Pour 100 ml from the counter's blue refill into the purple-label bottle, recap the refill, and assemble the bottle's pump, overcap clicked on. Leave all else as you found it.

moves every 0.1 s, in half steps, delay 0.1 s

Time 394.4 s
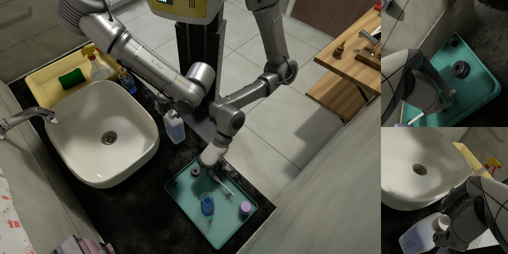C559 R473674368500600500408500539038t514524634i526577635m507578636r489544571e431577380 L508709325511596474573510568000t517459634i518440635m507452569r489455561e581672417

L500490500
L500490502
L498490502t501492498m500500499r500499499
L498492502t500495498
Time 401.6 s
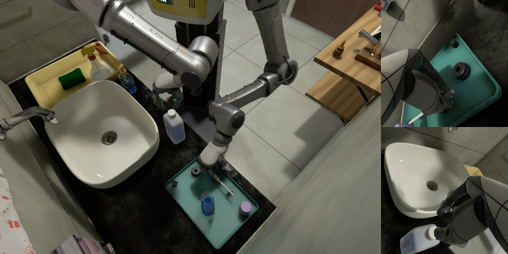C559 R474655362499600500400499505017t516533634i526567635m507564635r489544571e432561382 L508709325511596474573510568000t517460634i518441636m507452568r489453560e581672417

R510500458498460500500t501504500i500496500m500497500
R510508458498462500500i500495500
R510514458498462500500t501504500
R512518459498460498500t501504500
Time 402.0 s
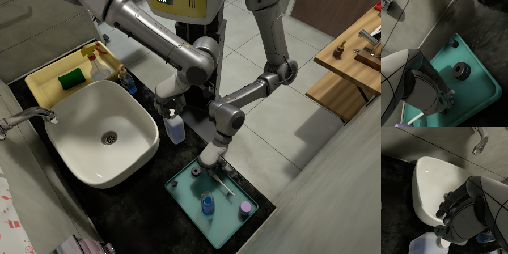C559 R477655353499600501403499476008t516537634i526562635m507560635r489544571e435560382 L508709325511596474573510568000t517460634i518441636m507452568r489453560e581672417

R512520461498460498500
R510524462498460500500t500504499i499497499m500497499
R510526464498462500500t500500501i500499500m499500500
R510528466498462498500t500502499m500499499
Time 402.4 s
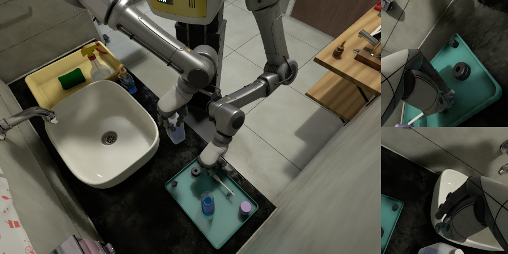C559 R479660344499600501414499449002t517541634i525559635m507559635r489544571e436562382 L508709325511596474573510568000t517460634i518441636m507452568r489453560e581672417

R510530466498460498500t500507498i499497499m500497498r500500498
R508532466498460498500t500500501i500501500m500501500r500500501
R508532468498462500500t500498501m500502501r500500501
R508534470498462500500
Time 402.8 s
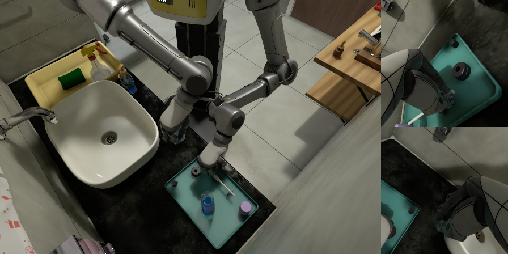C559 R482667336499600500432500427000t517543634i525559635m507558634r489544571e435566381 L508709325511596474573510568000t517460634i518441636m507452568r489453560e581672417

R507536472498460498500
R507536472498460498500
R507538474498460498500
R507538474498460498500
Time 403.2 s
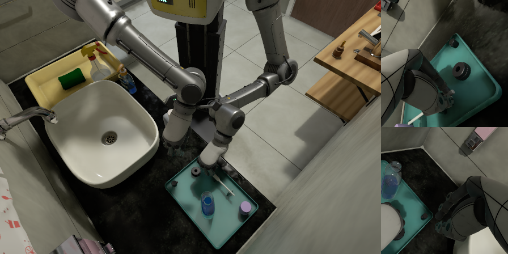C559 R483673331499600500452499412003t517541634i526560635m507560635r489544571e434569381 L508709325511596474573510568000t517460634i518441636m507452568r489453560e581672417

R505540476498462498500
R505540478498462498500
R505544482500460498500
R503544484500460498500
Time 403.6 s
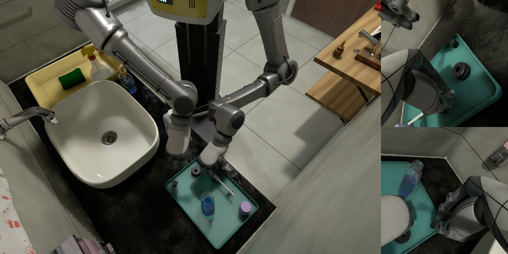C559 R485683324499600500482499402003t517541634i526560635m507560635r489544571e430577380 L508709325511596474573510568000t517460634i518441636m507452568r489453560e581672417

R503546488498462498500
R503546490498462498500
R502548496500468498500
R500546498500476498500
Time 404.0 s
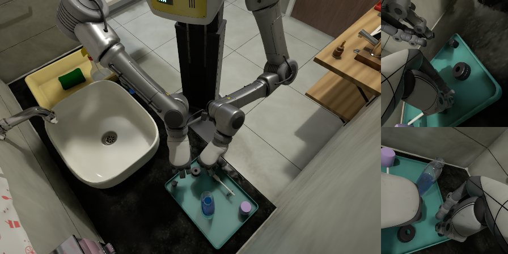C559 R486693321499600499510500401003t517541634i526560635m507560635r489544571e428585380 L508709325511596474573510568000t517460634i518441636m507452568r489453560e581672417

R500546500498486498500
R498546502
R498546504
R498544504
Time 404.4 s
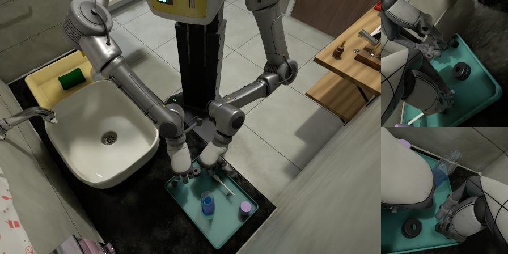C559 R486703321499600499519499402003t517541634i526560635m507560635r489544571e429593380 L508709325511596474573510568000t517460634i518441636m507452568r489453560e581672417

R500538504
R500526502
R498514502
Re498516502
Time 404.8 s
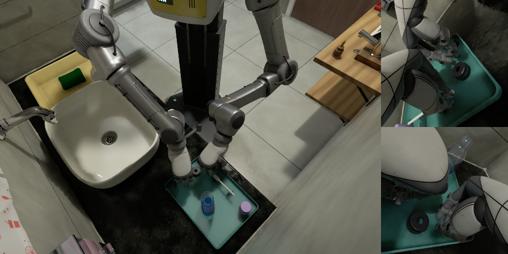C559 R486710321500600499518499402003t517541634i526560635m507560635r489544571e430599381 L508709325511596474573510568000t517460634i518441636m507452568r489453560e581672417

R500500504
hold
hold
hold
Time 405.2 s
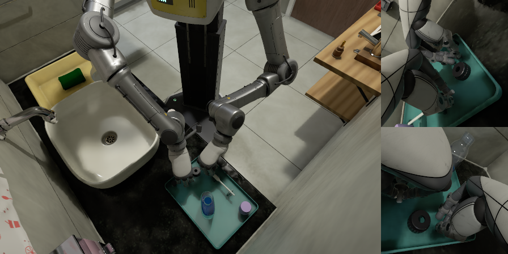C559 R486711321500600499518499402003t517541634i526560635m507560635r489544571e430600381 L508709325511596474573510568000t517460634i518441636m507452568r489453560e581672417

hold
R500496504
hold
hold
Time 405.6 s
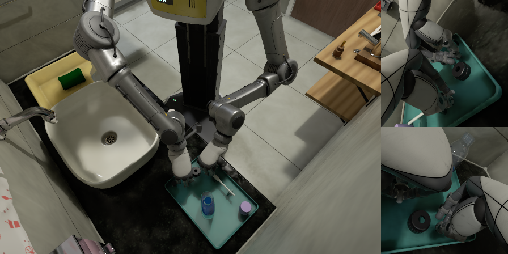C559 R486710321500600499518499402003t517541634i526560635m507560635r489544571e430600381 L508709325511596474573510568000t517460634i518441636m507452568r489453560e581672417

R498500504
R498502504
R498506504e494520504
Re492520504 L500494502
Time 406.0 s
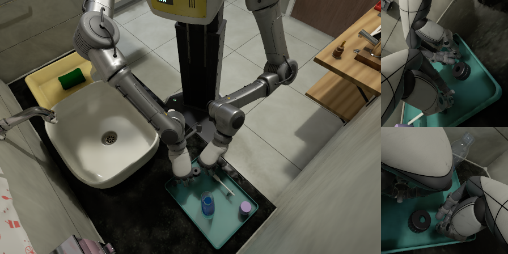C559 R486711321500600499518499402003t517541634i526560635m507560635r489544571e429601382 L508709325511596474573510568000t517460634i518441636m507452568r489453560e581672417

L500492502
L500490502
L500488502
L498488502
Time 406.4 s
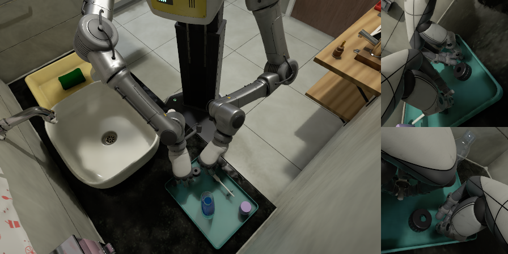C559 R486712321500600499518499402003t517541634i526560635m507560635r489544571e428602382 L508708325511596474573510568000t517460634i518441636m507452568r489453560e581671417

L498488502
L498488502
L500488502
hold
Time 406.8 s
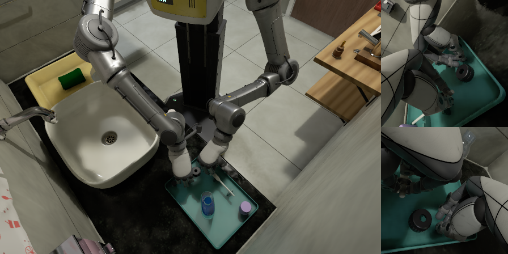C559 R486712321500600499518499402003t517541634i526560635m507560635r489544571e428602382 L508706325511596474573510568000t517460634i518441636m507452568r489453560e582671416

L500494502
hold
hold
R500478504 L500490502
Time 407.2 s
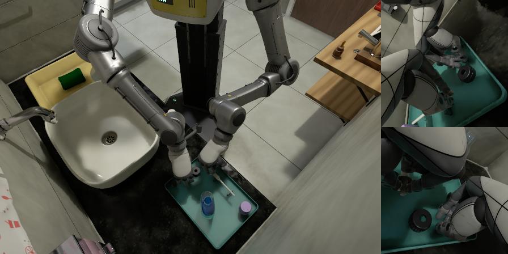C559 R486712321500600499518499402003t517541634i526560635m507560635r489544571e428602382 L508705325511596474573510568000t517460634i518441636m507452568r489453560e582671416

R500456504 L500478502502498502500
R494426504 L500462500505496510500
R488406507502502500500 L500452496511494519500
R473398513 L503448490515490525500
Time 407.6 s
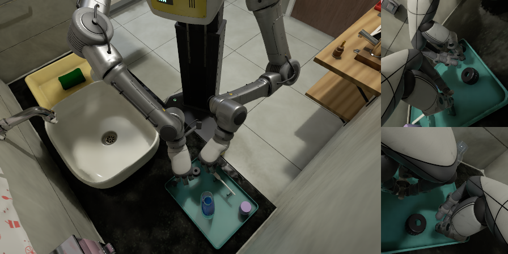C559 R485701321500600499518499402003t517541634i526560635m507560635r489544571e424590380 L508700325507597477571512569000t517460634i518441636m507452568r489453560e583670414

R459404520502504500500 L503448486517488529500
R443410525502506500500 L501450482516488531500t503491498i501509497
R430418530 L501452480516488533500t503491498
R424424534502504500500 L503454478518488533500t503491497
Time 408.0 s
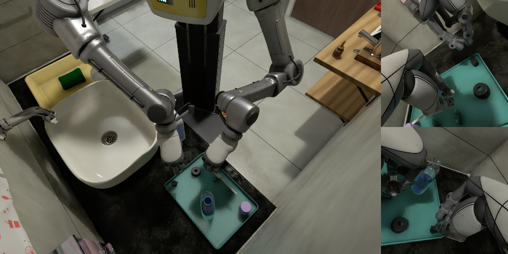C559 R476681325500600499515499401003t517541634i526560635m507560635r489544571e412572382 L508690322487599488562517577000t517460634i518441636m507452568r489453560e585668410

R422430536502506500500 L503454478518488531500t503491497
R418432536 L503454476518488531500
R416436538504504500500 L501456474516486531500
R414438538504506500500e430438544 L501458474516486531500
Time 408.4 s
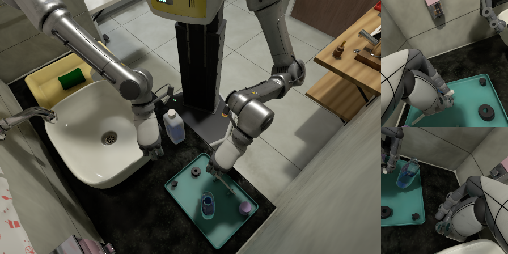C559 R460667331500600499512499401003t517541634i526560635m507560635r489544571e396558389 L507680317465594500551519584000t517460634i518441636m507452568r489453560e585666407

R416444538e437442547 L501460474516488531500
R430454532502504500500e450454541 L503460472516488531500
R449468523 L501460472516488531500t503491498
R471482513 L501462472518486531500t503491498
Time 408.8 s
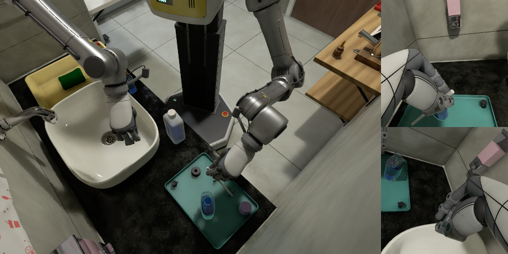C559 R445656338501600500509499400003t517541634i526560635m507560635r489544571e384548398 L507672311445583507538518591000t517460634i518441636m507452568r489453560e583666403

R488494507 L502462470518486531500t503491498
L502462470516488531500t503491497
L501462472516488533500t503491497
L499464472516488531500t503491497
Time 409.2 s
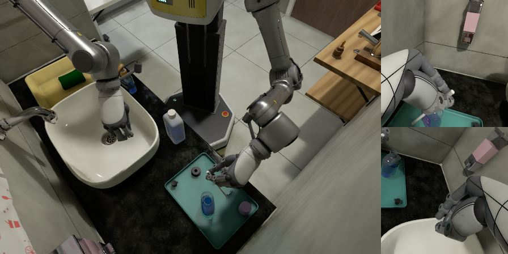C559 R442655339500600500509500400003t517541634i526560635m507560635r489544572e383547399 L507664304427567511526513596000t517460634i518441636m507452568r489453560e580666400

L497464472516486531500t503491497
L497464472516486531500t503491497
L499464472516488531500t503491497
L499466472516488531500t503491498e465506484
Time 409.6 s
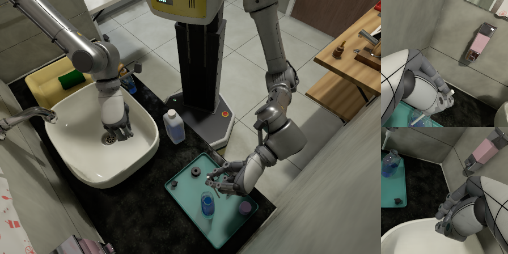C559 R442655339500600500509500400003t517541634i526560635m507560635r489544572e383547399 L506655298412547511515506599000t517460634i518441636m507452568r489453560e575667397

L499468472517488529500t503491498
L497474478513490525500t503491498
L497482486509492516500t503491497
L498488496t503491497
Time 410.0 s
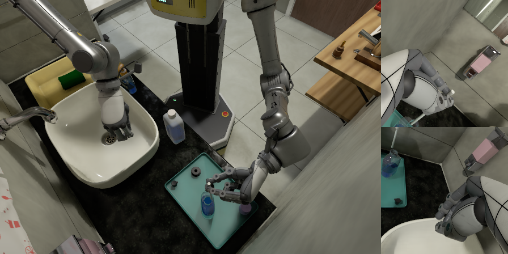C559 R442655339500600501509500400003t517541634i526560635m507560635r489544572e383547398 L506649292404528508507497600000t517460635i518441636m507452568r489453560e569668395

L498492502502498502500t503491497
Lt503491497
L500498502t503491497
L500500502t503491497
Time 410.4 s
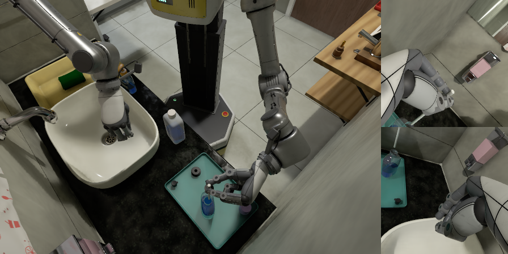C559 R442655339500600501509500400003t517541634i526560635m507560635r489544571e383547398 L505648292404526507506495600000t517460634i518441636m507452568r489453560e569668395

L500504504498500502500t503491498
L498510506t503491498
L498526506500500502500t503491498
L498540504500500502500t503491497
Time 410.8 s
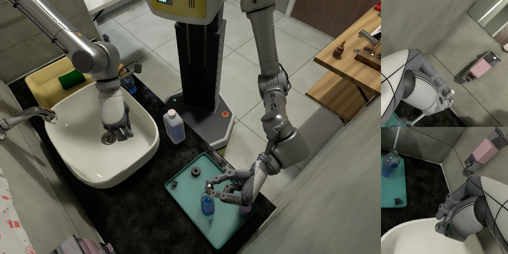C559 R442655339500600501509500400003t517541634i526560635m507560635r489544571e383547398 L505650292403525507506496600000t517460635i518441636m507452568r489453560e568669397

L500552502500500502500t503491497
L500554502t503491497
L500552504t503491497
L500546504t503491497
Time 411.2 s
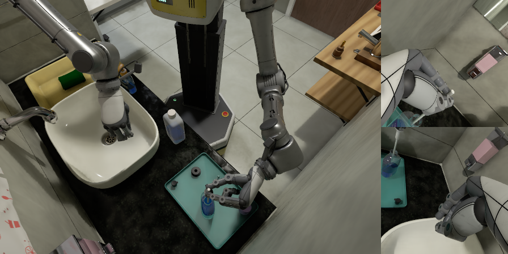C559 R442655339500600501509500400003t517541634i526560635m507560635r489544571e383547398 L505661292403523507506496600000t517460634i518441636m507452568r489453560e567671400

L500542502t503491497
L500542502t503491498
L498542502t503491498
L498542504t503491498
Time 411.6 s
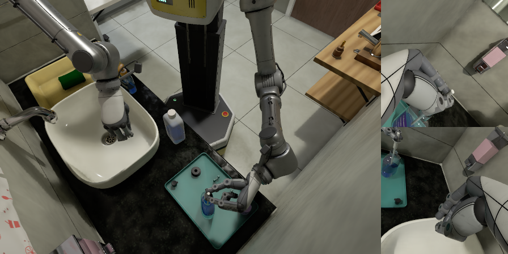C559 R442655339500600500509500400003t517541634i526560635m507560635r489544572e383547398 L506670292403523507506496600000t517460634i518441636m507452568r489453560e566672401

L498540504t503491497
L500534502t503491497
L500520502t503491497
L500510502t503491497
